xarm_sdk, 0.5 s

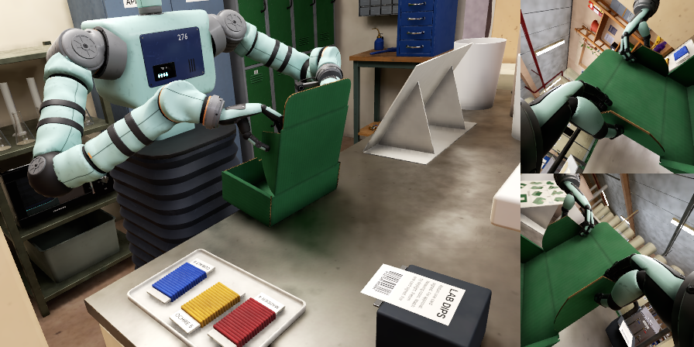R 483 -87 193, 45 31 -84, 59 60 54, 25, tips 11 22 103, 18 58 105, 3 61 105. L 495 108 192, 41 -36 -84, -50 68 -54, 39, tips 12 -12 104, 18 -63 105, 3 -65 105. Base. Camera 1008 -653 456, -65 65 -39, 73 68 -9
right.set_servo_cartesian([483.1, -86.8, 192.8, 147.1, 5.1, 132.0])
right.set_gripper_position(266)
right.move_thumb(10.8, 21.9, 103.5)
right.move_index(17.7, 58.3, 104.9)
right.move_middle(3.3, 61.2, 104.6)
left.set_servo_cartesian([495.3, 108.3, 192.5, -147.3, 5.3, -139.9])
left.set_gripper_position(411)
left.move_thumb(11.9, -12.3, 104.2)
left.move_index(17.8, -63.3, 105.2)
left.move_middle(3.4, -64.6, 105.0)
base.move(0.0, 0.0, 0.0)

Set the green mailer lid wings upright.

right.set_servo_cartesian([483.4, -80.0, 192.3, 146.2, 4.5, 129.1])
right.set_gripper_position(421)
right.move_thumb(13.7, 11.1, 104.3)
right.move_index(17.7, 63.3, 105.3)
right.move_middle(3.1, 63.0, 105.1)
left.set_servo_cartesian([495.4, 101.4, 191.9, -146.3, 4.4, -136.8])
left.set_gripper_position(352)
left.move_thumb(12.7, -15.0, 104.4)
left.move_index(17.7, -63.0, 105.1)
left.move_middle(3.4, -63.9, 104.9)
base.move(0.1, 0.0, 0.0)
